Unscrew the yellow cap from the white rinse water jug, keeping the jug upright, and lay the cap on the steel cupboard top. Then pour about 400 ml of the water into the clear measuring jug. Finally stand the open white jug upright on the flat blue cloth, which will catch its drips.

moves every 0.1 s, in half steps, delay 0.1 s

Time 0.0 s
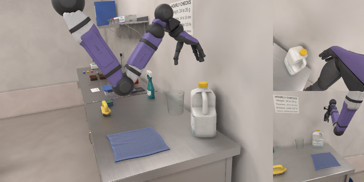C517 R555541492501600500595499530093t515490622i521603619m504605623r487605619l472601598e482557469

hold
R500494500
R500480500e502482500
R500462500e502464500
R500452500e502454500
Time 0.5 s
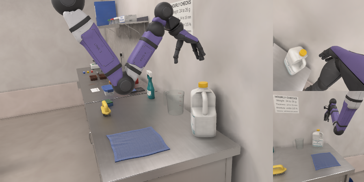C517 R555537492501600500595499530093t515490622i521603619m504605623r487605619l472601598e482553469

R500450500e506454502
R500454500e504456500
R500466500e492462497
Re488476497
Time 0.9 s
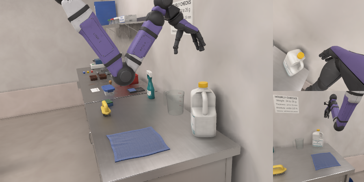C517 R555528492501600500595499530093t515490622i521603619m504605623r487605619l472601598e483546469

hold
hold
hold
hold
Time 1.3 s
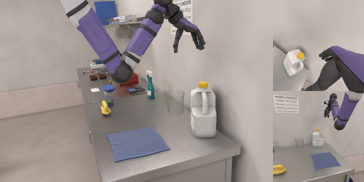C517 R555527492501600500595499531093t515490622i521603619m504605623r487605619l472601598e481543469

B500499500
B500491500
B500476500
B500459501
B500448501
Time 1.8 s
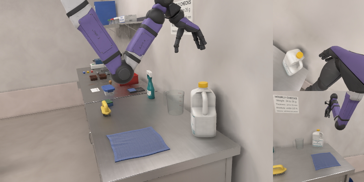C517 R556527487501600500595499531093t515490622i521603619m504605623r487605619l472601598e484543461

B500445501
B500449501
B500460501
B500476500
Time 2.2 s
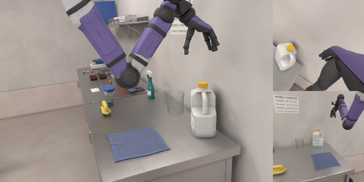C517 R563527466501600500595499531093t515490622i521603619m504605623r487605619l472601598e491543441

hold
hold
hold
hold
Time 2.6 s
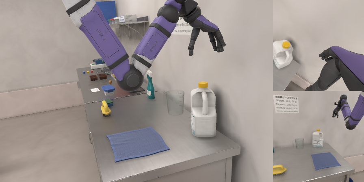C517 R564527463501600500595499531093t515490622i521603619m504605623r487605619l472601598e491543439

hold
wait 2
Ri501500500r500495501l500499500
Rm501500500r500474502l501486506
Ri502500500m502500500r501442488l504458504
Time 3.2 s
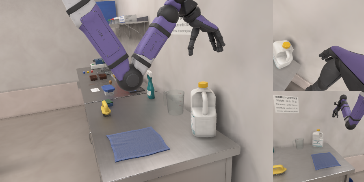C517 R564527463501600500595499531093t515490622i521603619m504605623r487604620l472601599e491543439

Rm502500500r503437465l508440486
Rr504456462l508448469
Rr503482470l506472471
Rl503493484
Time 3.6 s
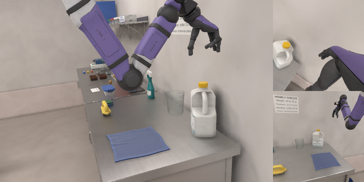C517 R564527463501600500595499531093t515490622i523603619m506605623r490534588l479537583e491543439

Rl502499496
R504500500500500498500t500508500i500494502m500492500r500499497l502499496
R510502503499498492500t500512500i500489503m500488500
R518506503499498484500t500512500m500488500
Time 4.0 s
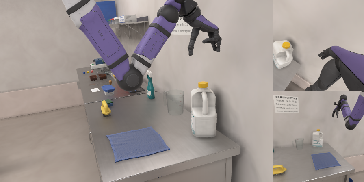C517 R565527463502600500595498531091t515494622i523600620m506601623r491532579l481533573e491544439

R530510504498496474500i500491502m500495500r500500499
R537512509498494468500t500513500m500493500r500500498l501500498
R537510515499490464500t500501500m500498500r500500499l501500500
R529506518499488462500t500505500i500495501m500496500r500500499l501500499
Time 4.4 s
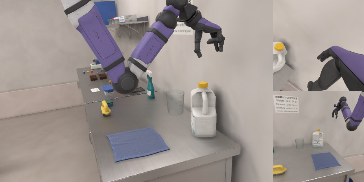C517 R571529464517598498593484534071t515505622i523590623m506592623r491531578l482532571e486546437

R522504522499486462500t501516498i500489501m500490499r500499496l501499497
R516502525499486464500t500501500i500498500m500498500r500499500l501500500
R508502531501484464500t500495500i500504499m500502500r500500501
R500502530500482466500l500501502
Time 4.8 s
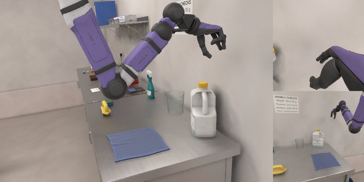C517 R577529469542591500582462543051t516517622i523582624m506584623r492531576l482532568e476549435

R490504531502478466500
R486500533502478468500t500498500
R480498533502476468500
R479496535500474470500
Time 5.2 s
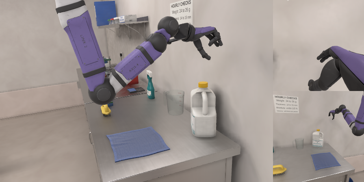C517 R576528476564576509561442554067t515507622i523589622m506589623r491531578l482532570e463552431

R475502536500474472500
R479506541498472474500
R485516543495468480500
R495524546491466485500
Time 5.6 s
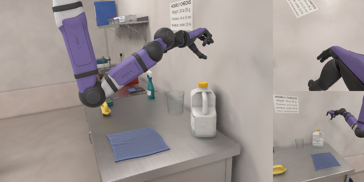C517 R572528484574564520540434563067t515507622i523589622m506589623r491531578l482532570e458553429

R500534550485466491500
R510540555480468497500
R520542554476470500500
R526542552474472504500
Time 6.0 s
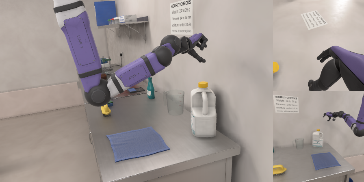C517 R572536496572562532517440579067t515507622i523589622m506589623r491531578l482532570e469551431

R525544548473472506500
R523546548471474508500
R519546545471476510500
R517544543469478510500
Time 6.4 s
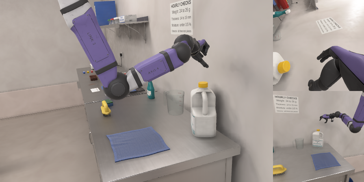C517 R577546506563571531502458591067t515507622i523589622m506589623r491531578l482532570e486546435

R515544539469478510500
R511542537469478512500
R508540535469478512500
R504536530469480510500
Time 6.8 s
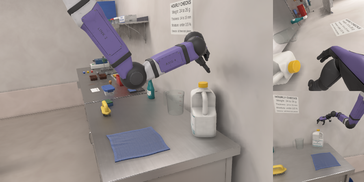C517 R580554513554580525492476597067t515507622i523589622m506589623r491531578l482532570e497540439

R500530526471480510500
R498524522473482508500
R499516514482486505500
R495510508488492503500
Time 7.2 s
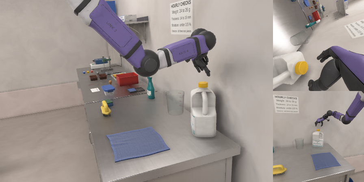C517 R580562518545588513477497597067t515507622i523589622m506589623r491531578l482532570e509530447

R498504502
hold
hold
hold
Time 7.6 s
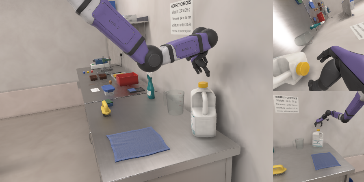C517 R580562519544589511475500597067t515507622i523589622m506589623r491531578l482532570e510529448

R500506500500496500500
R498516500500490500500
R496528500500482500500
R494536500500474500500
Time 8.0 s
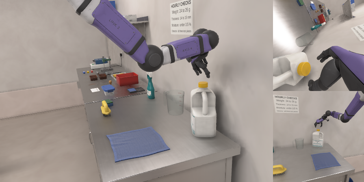C517 R579566519543589514469500595067t515507622i523589622m506589623r491531578l482532570e511528447

R498538498500470500500
R500534498500468500500
R500528498500468500500
R502522498500470500500
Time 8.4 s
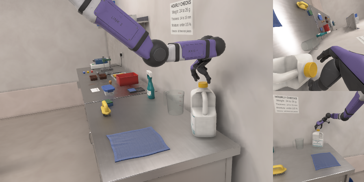C517 R579573519539589523448501586067t515507622i523589622m506589623r491531578l482532570e517522448

R502518496500470502500
R500514498500472502500
R500508500500478500500
R498506500500486500500
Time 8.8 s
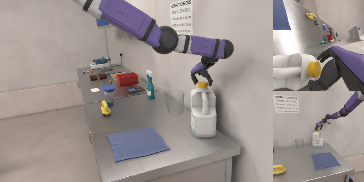C517 R579576519534589530434500575067t515507622i523589622m506589623r491531578l482532570e524514449

R500502498500492500500
hold
hold
Rt500505500i500492501m500496500
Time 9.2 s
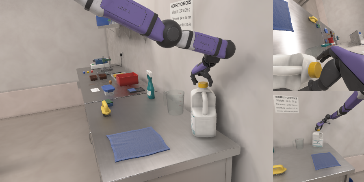C517 R579576519533589532430500572067t515507622i523589622m506589623r491531578l482532570e528509449

Ri500491501m500495500
Rm500495500
Ri500498500m500495500
Rt500501500m500495500
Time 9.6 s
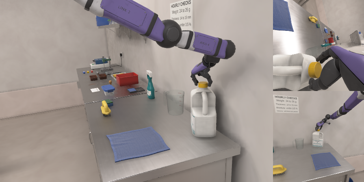C517 R579576519533589532430500572055t515511622i523580623m506583623r491531578l482532570e528509449

Rt500502500m500495500
Rt500504500i500504500m500495500
Rt500504500m500495500
Rt500504500i500504500m500495500
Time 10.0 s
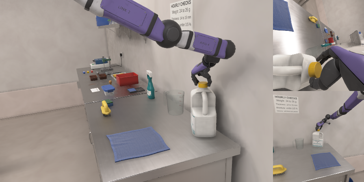C517 R579576519533589532430500572051t515514622i523583623m506578623r491531578l482532570e528509449

Rt500499500i500503500m500495500
Ri500503500m500495500
Rt499500500i500503500m500499500
Rt501518496i500493500m500492497r500499498l501500499
Rt503535489i499483500m500484494r500499496l501499496
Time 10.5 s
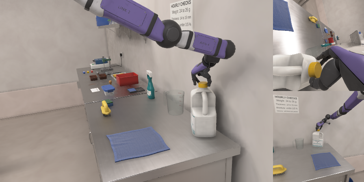C517 R579576519533589532430500572049t515515622i523586623m506573623r491531578l482532570e528509449

Rt505545482i498476499m499477491l502499496
Rt504541484m499475490r500499496l502499496
Rt503543481i499481496m499468487r500499496l502500496
Ri499480496r500499496l501499496
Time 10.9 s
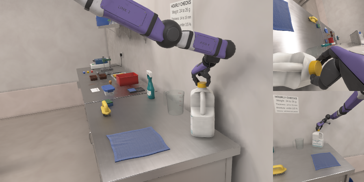C517 R579576518533589531430500572039t518521621i522577624m505574623r492530574l483531565e528509449

Rr500499496l501499496
R500502502r500499496l501499496
hold
Rt501544480i499483497r500499496l500500498
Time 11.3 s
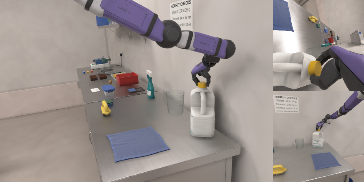C517 R579576519533589531430500572039t518520622i523575623m507572624r492529569l484530560e528509449

R500500502
R500494502500502502500r500500496l500501499
R500488500500508500500
R500482498502514500500
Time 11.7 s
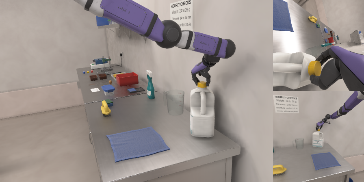C517 R579575518533589531431500573039t517520622i524575623m507573624r492528567l483531558e528509449

R502480496502524500500r500500497l500500499
R507480492500534500500
R503488490500538500500
R501482488500538498500
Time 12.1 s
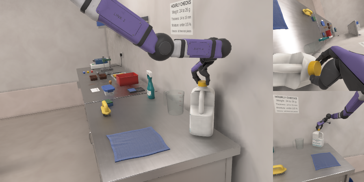C517 R579574516538590523449500586039t517519622i524575623m507573624r492528565l483531556e518523446

R503480490500540498500
R505486490500540498500
R505492490502538500500
R505492490500538500500
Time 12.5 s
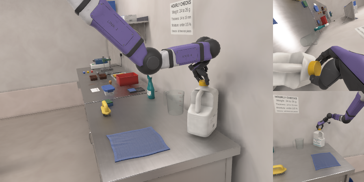C517 R579572514543589511475500597039t517519622i524575623m507573624r492528564l483531556e507533444

R507490492500538498500
R507492492500538498500
R505492492500538498500
R505492492500540498500
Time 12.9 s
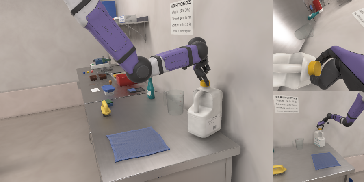C517 R581572512545589500499500600039t517519622i524575623m507573624r492528564l483531556e500538444

R505494490500540498500
R507494490500538498500t500545480r500501498
R507492492500538498500
R507492492498538498500
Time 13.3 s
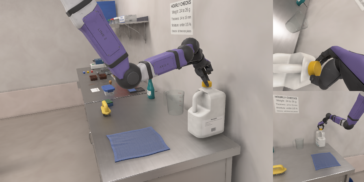C517 R582572509543589487530500595039t516519622i524575623m507573624r492529564l483531556e488544446

R505492492498538498500
R507492492498538498500
R507492490498538500500
R509492491498538498500
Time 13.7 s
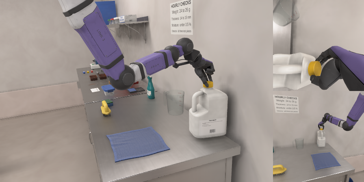C517 R582572506537590476555500584039t516520622i524575623m507573624r492529564l483531556e483544451

R509494493498538498500
R506494494498538498500
R511494493498538500500
R511494493496540500500
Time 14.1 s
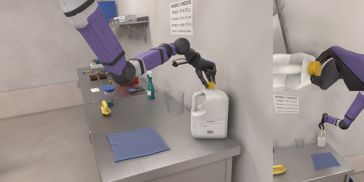C517 R583572504531590468573499568039t516520622i524575623m507573624r492529564l483531556e484542457

R514492495496540500500
R514492497498538498500
R515492493498538498500
R513494493498538500500
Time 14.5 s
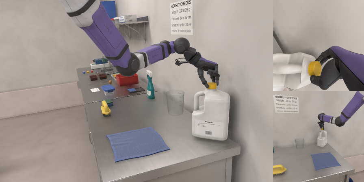C517 R585573501519589459591500542039t516520622i524575623m507573624r492529564l483531556e490534469

R516494497498538500500
R520496495498538500500
R520494495500538500500
R520492495500536500500t502544480m498468485
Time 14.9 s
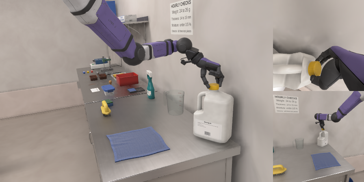C517 R588573500507589455599500516039t516520622i524575623m507573624r492529564l483531556e497524478

R516494497500528500500
R512494499498518500500
R506494498498510500500
hold
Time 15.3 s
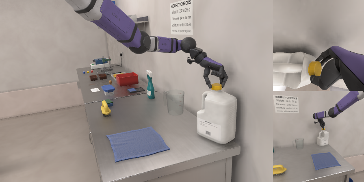C517 R590574499500589454600500501039t516520622i524575623m504572624r492529564l483531556e502516482

hold
hold
hold
hold
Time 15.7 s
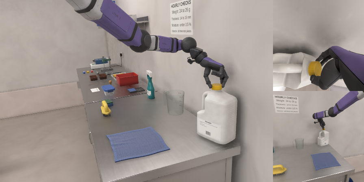C517 R590574499500589454600501500039t516520622i524575623m504572624r492529564l483531556e502515483

hold
R504492504
R504492506
hold
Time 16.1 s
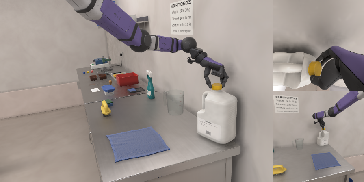C517 R590574499500589454600500500039t516520622i524575623m504572624r492529564l483531556e503514483

hold
R502492502
hold
R504494502
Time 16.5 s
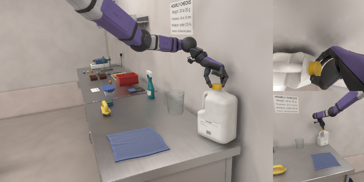C517 R590573499500589454600500500039t516520622i524575623m504572624r492529564l483531556e503514483

R508496505
R510494505
R510494505
R508496505t500544480m501468484
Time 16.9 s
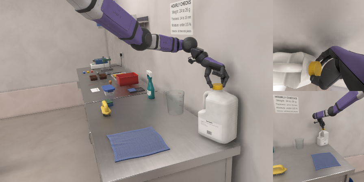C517 R592574499500589454600500500039t516520622i524575623m504572624r492529564l483531556e504513484

R508496505
R510494505
R510492505
R510492505
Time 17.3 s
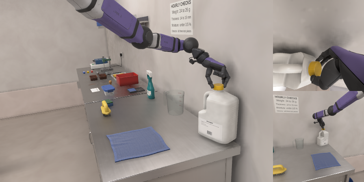C517 R593574500500589454600501500039t515520622i524575623m504572624r492529564l483531556e505511484

R508492505
R510492505
R510492507
R510492505
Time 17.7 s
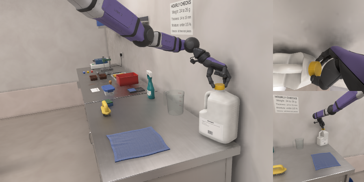C517 R594574500499589454600501500039t515520622i524575623m504572624r492529564l483531556e506509485

R510492505
R512490505
R512490507
R502492502500500500500
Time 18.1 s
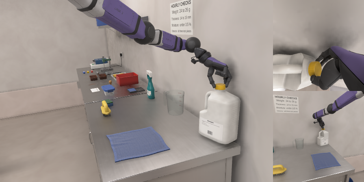C517 R595574501499589454600501500039t515520622i524574623m504572624r492529564l483531556e507507486

R500492502500500498500
hold
R502492504500498498500
hold
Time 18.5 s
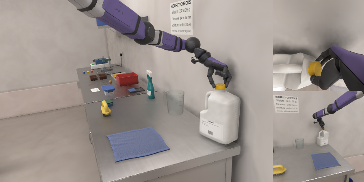C517 R595574500499589454600501500039t515520622i524574623m504572624r492529564l483531556e507508485

hold
hold
R502500502
R500510502500500498500
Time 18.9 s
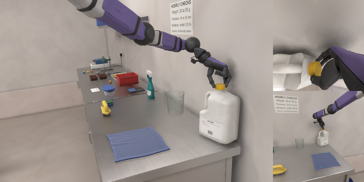C517 R595575501499589454600501500039t515520622i524574623m504572624r492529564l483531556e507508485

R498516502
R500516504
R500516502t501544480i498484497m501468483
R496516500
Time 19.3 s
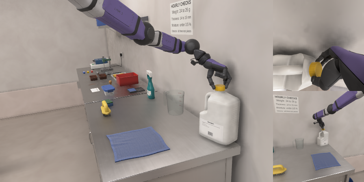C517 R595576501500589455600499499039t512518622i523573623m504571623r492529564l483531556e507507486

R494514500500494502500t504546480i498486497m501469484
R494514500500488502500
R494514500500482502500t506547479i499488497m499470485
R492514499500476502500
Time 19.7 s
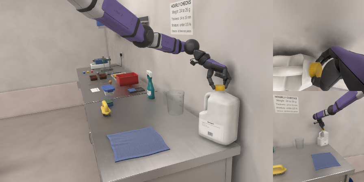C517 R595576501502589455600499504039t512517622i522572623m506571623r492529564l483531556e504513483

R494514502500468502500t508547479i500485497m499474489
R494516502500462502500
R496514502500460502500
R498512500500458500500
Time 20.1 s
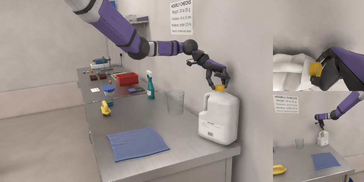C517 R594576501511589456597501525038t515519621i523573623m500571624r492529564l483531556e499524475

R498512500500456500500
R498512498500454498500
R498512500500454498500
R498512500500454498500
